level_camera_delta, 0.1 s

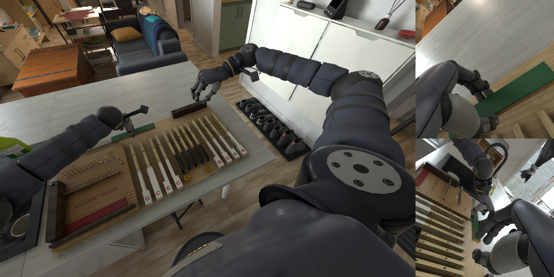R -26 368 471, -41 90 -13, -86 -43 -28, 13, tips 15 33 125, 24 61 125, 7 61 125, -10 41 66, -22 39 60. L -339 520 442, -2 100 4, 49 4 -87, 25, tips 15 -27 124, 24 -67 126, 7 -67 126, -10 -41 56, -22 -41 51. Base. Camera 1500, 0 79 62, 100 0 0

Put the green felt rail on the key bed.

R499500499500500500500t500501500i500499500m500499500r500500500l501500500 L451493463500500500485t501483495i499508498m499510497r500499500l500500500
